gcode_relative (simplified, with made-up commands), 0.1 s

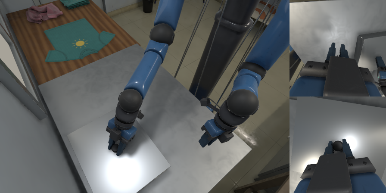R 699 15 85, 49 9 -87, 17 -98 0, 31. L 457 248 131, 21 -4 -98, 88 -42 21, 18. Base. Camera 787 235 729, -43 -39 -81, -69 72 2

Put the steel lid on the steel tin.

T1 G91 G1 X0.0 Y0.0 Z0.0 A0.0 B0.0 C0.0 S60.1
